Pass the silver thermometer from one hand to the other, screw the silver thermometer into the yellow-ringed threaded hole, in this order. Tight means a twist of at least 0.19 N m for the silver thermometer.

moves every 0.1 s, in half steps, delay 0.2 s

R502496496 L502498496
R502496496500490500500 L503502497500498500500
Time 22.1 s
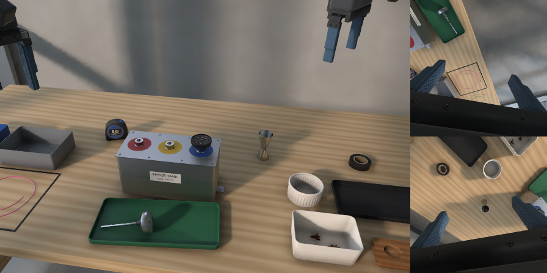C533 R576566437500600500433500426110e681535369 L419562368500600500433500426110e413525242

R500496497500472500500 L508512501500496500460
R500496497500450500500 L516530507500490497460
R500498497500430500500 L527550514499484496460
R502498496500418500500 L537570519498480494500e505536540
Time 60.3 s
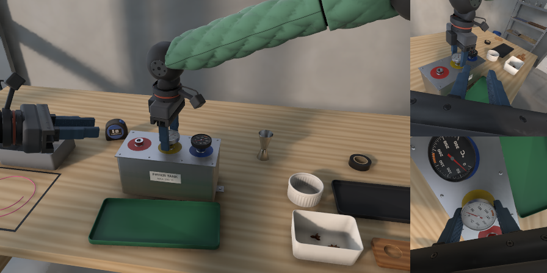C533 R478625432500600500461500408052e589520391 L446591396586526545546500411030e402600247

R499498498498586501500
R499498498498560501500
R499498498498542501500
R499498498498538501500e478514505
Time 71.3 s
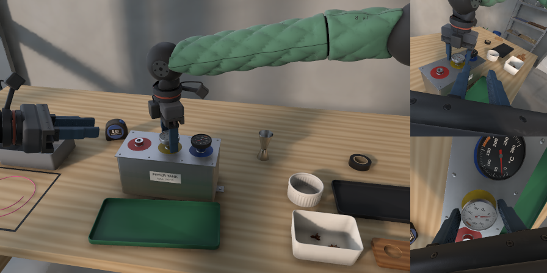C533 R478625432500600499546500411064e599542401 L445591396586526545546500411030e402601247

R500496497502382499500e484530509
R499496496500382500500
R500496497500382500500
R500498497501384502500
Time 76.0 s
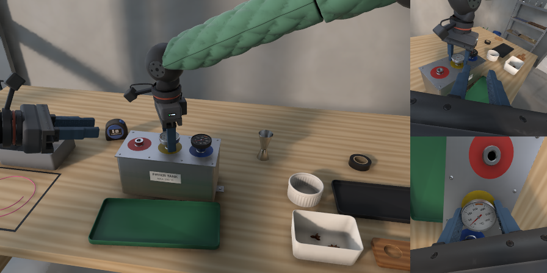C533 R477625432500600500478500598052e585515387 L445591396586526545546499411030e402601247

R499494496501434502500
R500496497501406502500
R502496496500390500500
R502498496500384500500
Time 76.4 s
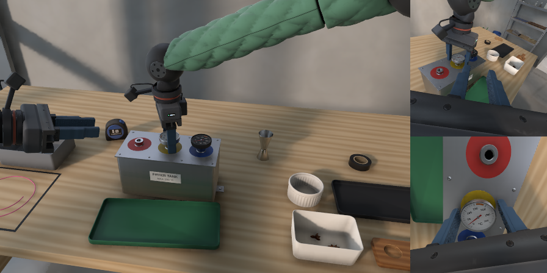C533 R478626432500600500468500595064e588519390 L445591396586526545546500411030e402600247

R500496497500384500500
R500496497500384500500
R500494497500382500500
R500496497500382500500
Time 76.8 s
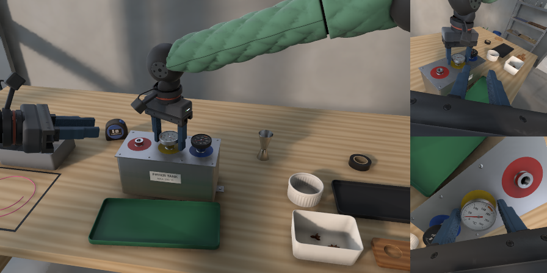C533 R478626432500600500409500542064e593526394 L445591396586526545546500411030e402600247

R500496497500382500500
R500498497501384502500
R500498497501382502500e493544516
R500496497500384500500
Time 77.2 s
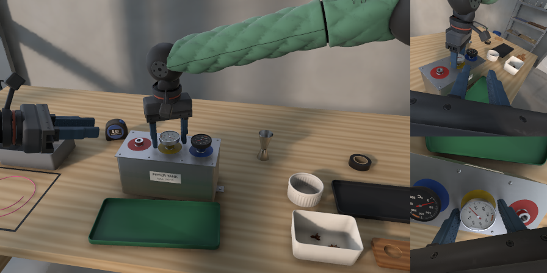C533 R478625432500600499408500461064e595533397 L445591396586526545546500411030e402600247

R503496497502384499500
R500496497503382500500
R500496497501382502500e489538512
R500496497500384500500
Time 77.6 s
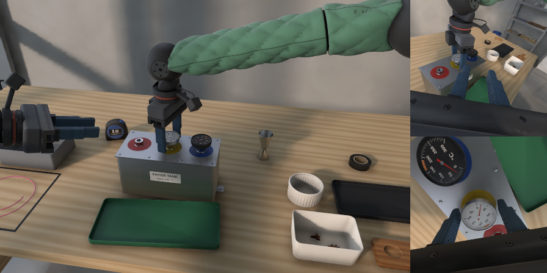C533 R478626432500600500467500406064e598538399 L445591396586526545546500411030e402600247

R502496499500384500500
R499496496500382500500
R500496497503382500500e485532510
R502496496503384500500
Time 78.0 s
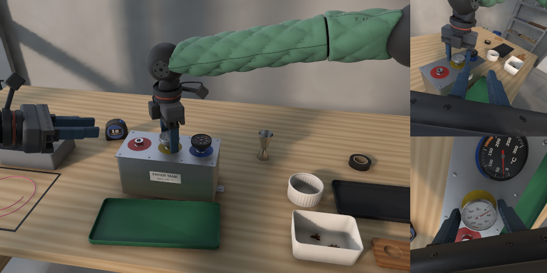C533 R478626432500600499548500412064e599543401 L445591396586526545546500411030e402601247

R502498496500386500500
R500496497500408500500e479502500
R500496497500434500460e471480493
R500494497501466502460e469474492
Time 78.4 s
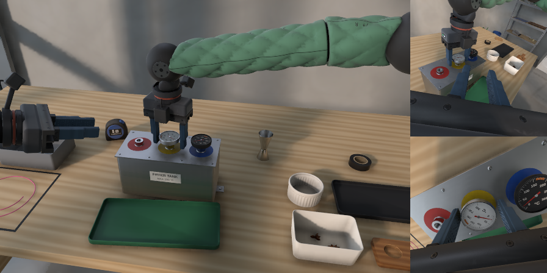C533 R478626432500600500597500476064e600547402 L445591396586526545546500411030e402601247

R499494496501488502460
R500494497500500500490e475496498
R500494497500502500490
R500494497501502502490
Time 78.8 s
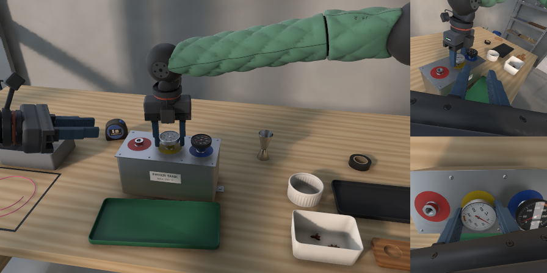C533 R478626432500600500600500507052e599542400 L445591396586526545546500411030e402601247

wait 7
R500492497
hold
hold
R500492497500540500500e467472489
R500492497500584500500e463460484
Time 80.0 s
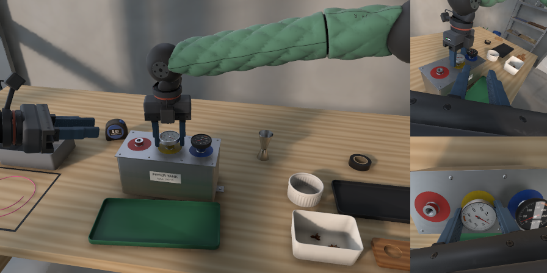C533 R478626432500600499600500506052e598541400 L445591396586526545546500411030e402601247

R500492497500610500500
R500492497500612500500
R500492497500610500500
R500492497500606500500e471494496
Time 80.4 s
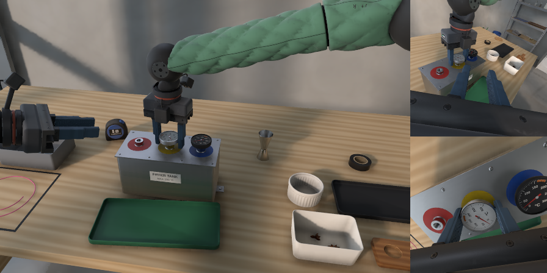C533 R478626432500600499591500459052e596534397 L445591396586526545546500411030e402601247

R500492497500608500500e472498498
R500492497500614500500
R500492497499616498500
R499492498499616498500
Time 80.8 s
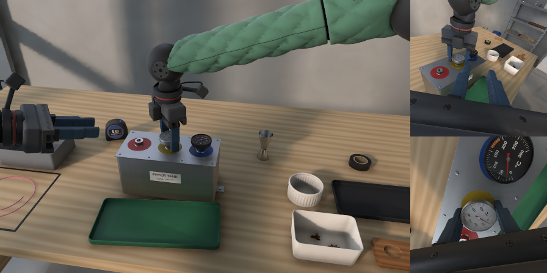C533 R478626432499600500537500407052e594529396 L445591396586526545546500411030e402601247

R499492498499618498500
R499492498500616500500
R499494498498618501500
R499494498498616501500e451474479
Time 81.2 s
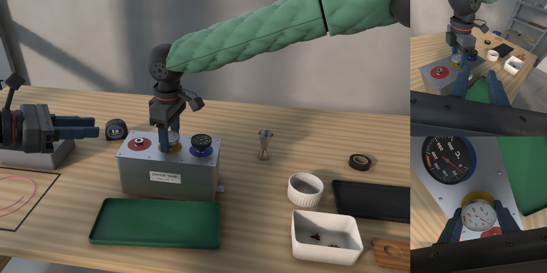C533 R478626432500600500456500410052e590523392 L445591396586526545546500411030e402601247

R499494498498620501500
R499494498498618501500e454484484
R499494498500610500500e477512504
R500494500500602500500e504542526
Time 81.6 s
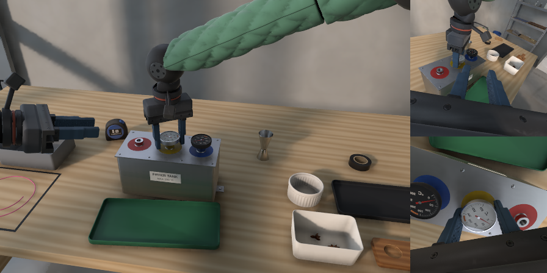C533 R478626432500600500404500473052e584514387 L445591396586526545546500411030e402601247

R500494500500592500500e516560537
R502492499500580500500e513562536
R500492500500572500500e500546524
R500492500500560500500e489530515
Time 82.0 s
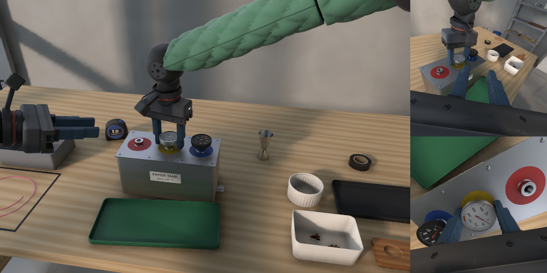C533 R478626432500600500410500544052e587517389 L445591396586526545546499411030e402600247

R499492498500550500500e489532515
R502492499500540500500e488528513 L499496496
R502492499500530500500
R502492499500522500500 L499496496
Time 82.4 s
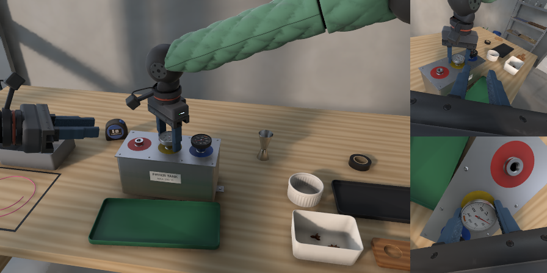C533 R478626432500600500438500579052e590522392 L445591396586526545546500411030e402600247

R502492499500514500500
hold
hold
R502492499500502500515
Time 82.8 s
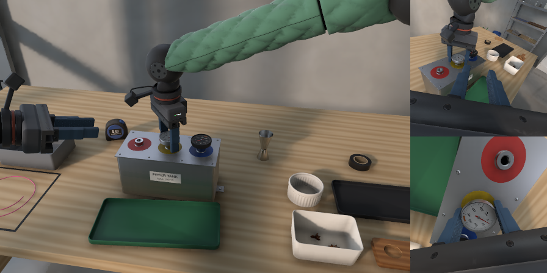C533 R478626432500600500451500587052e590522392 L445591396586526545546500411030e402600247

hold
hold
hold
hold
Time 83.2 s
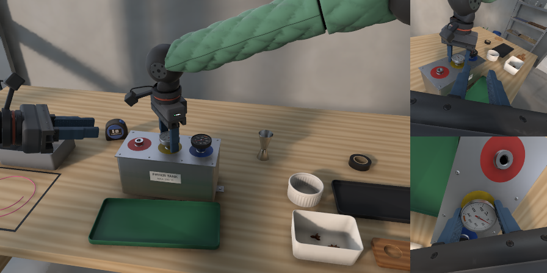C533 R478626432500600500453500588062e590522392 L445591396586526545546500411030e402600247

R500492497 L500498497
R500480497
R500458497
R502438496
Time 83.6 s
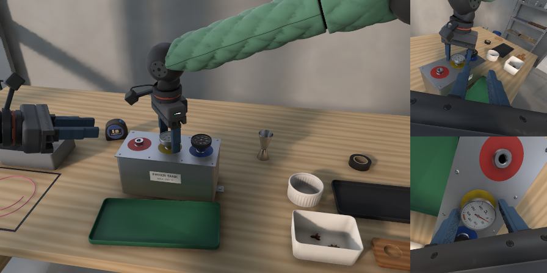C533 R478625432500600500453500588067e590522392 L445591396586526545546500411030e402601247

R502420496
R500410497
R500416497 L500496497
R500428497e493504501
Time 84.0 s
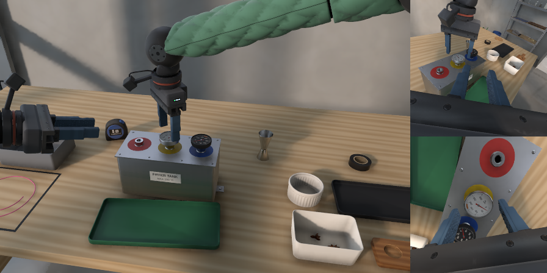C533 R478614432500600500453500588067e592518390 L445591396586526545546500411030e402601247

R500450497e493520511
R502466499e490526513
R502482499e485520510
hold
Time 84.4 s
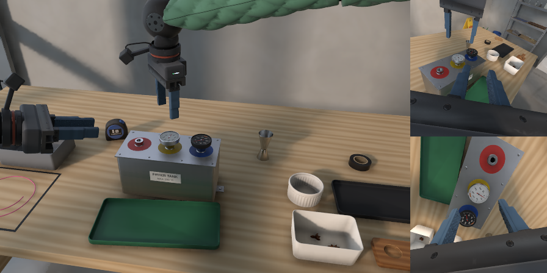C533 R478600432500600500453500588067e595515388 L445591396586526545546500411030e402601247

hold
hold
hold
hold
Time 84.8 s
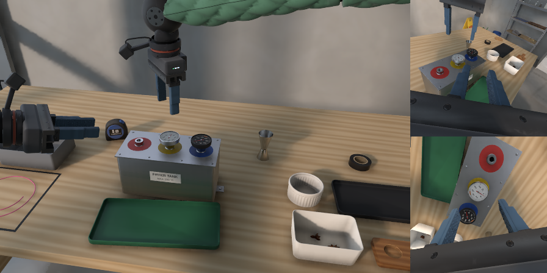C533 R478598432500600500453500588067e596516389 L445591396586526545546500411030e402601247

hold
R500498497
hold
hold
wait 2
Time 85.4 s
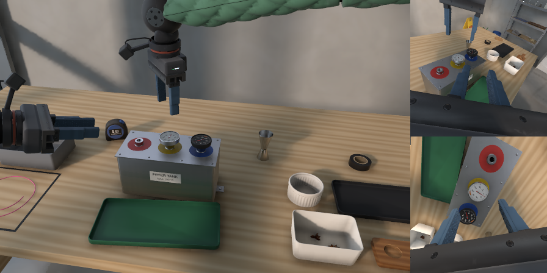C533 R478598432500600500453500588067e596516389 L445591396586526545546500411030e402601247

hold
hold
hold
hold
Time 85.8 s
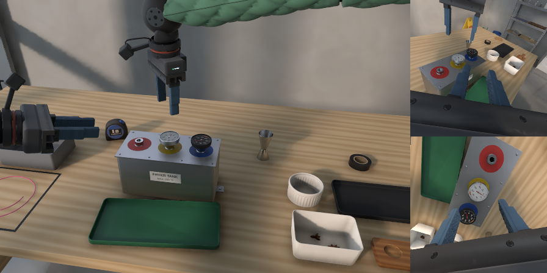C533 R478598432500600500453500588067e596516389 L445591396586526545546500411030e402601247

hold
hold
hold
hold
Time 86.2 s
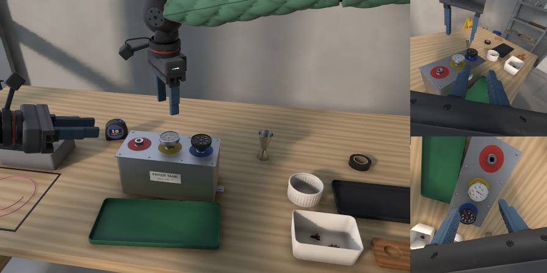C533 R478598432500600500453500588067e596516389 L445591396586526545546500411030e402601247

done
